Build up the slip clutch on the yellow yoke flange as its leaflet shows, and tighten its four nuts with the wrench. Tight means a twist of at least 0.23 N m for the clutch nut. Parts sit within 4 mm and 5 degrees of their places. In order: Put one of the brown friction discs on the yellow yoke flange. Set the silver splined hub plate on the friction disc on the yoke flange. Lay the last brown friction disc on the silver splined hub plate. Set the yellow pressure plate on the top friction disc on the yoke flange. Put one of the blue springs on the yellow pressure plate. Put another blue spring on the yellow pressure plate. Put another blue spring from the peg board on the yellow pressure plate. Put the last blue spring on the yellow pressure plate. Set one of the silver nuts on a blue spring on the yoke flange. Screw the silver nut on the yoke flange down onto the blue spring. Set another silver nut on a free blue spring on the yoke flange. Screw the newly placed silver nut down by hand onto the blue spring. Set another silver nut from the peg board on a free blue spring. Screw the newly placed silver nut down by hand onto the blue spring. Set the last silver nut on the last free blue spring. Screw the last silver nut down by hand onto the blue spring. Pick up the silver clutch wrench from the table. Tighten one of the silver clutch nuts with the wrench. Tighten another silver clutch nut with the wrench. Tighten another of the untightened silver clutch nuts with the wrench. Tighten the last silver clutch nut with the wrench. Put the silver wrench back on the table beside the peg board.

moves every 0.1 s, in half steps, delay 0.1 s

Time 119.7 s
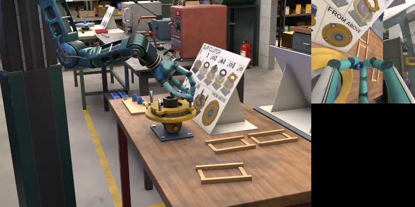C517 R528591581575559471498458409016t500480652i507504647m483510652e424558607

Rm510493495
R498502501m509493495
Rm509493496
Rm509493496
Rt500506498m507495497
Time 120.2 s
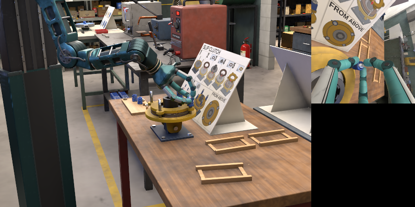C517 R528594581576559471498458409017t500480652i508505648m483510652e424558607

Rt500502499i499500500m503498499
Rt500499500i501500500m500500499
Rt500499500i501501500m499501500
Rt500498500i502501500m498501500
Rt500498500i502501500m498501500
